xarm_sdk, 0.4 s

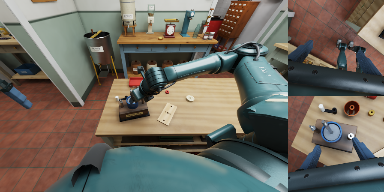R 426 -137 171, 50 13 -86, 26 -97 0, 80. L 421 292 300, 0 0 -100, 0 -100 0, 110. Base. Head -23 46. Camera 103 -32 532, 64 -27 -72, -39 -92 0
right.set_servo_cartesian([426.4, -137.0, 171.4, 179.7, -31.1, 15.4])
right.set_gripper_position(619)
left.set_servo_cartesian([420.6, 291.7, 300.0, -179.9, 0.0, 0.1])
left.set_gripper_position(850)
base.move(0.0, 0.0, 0.0)
head.move(-22.8, 45.8)

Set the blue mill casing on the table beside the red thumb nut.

right.set_servo_cartesian([432.4, -107.3, 168.5, 180.5, -37.6, -8.6])
left.set_servo_cartesian([420.8, 292.0, 299.7, -180.0, 0.0, 0.1])
base.move(-0.1, 0.0, 0.0)
head.move(-22.7, 45.7)
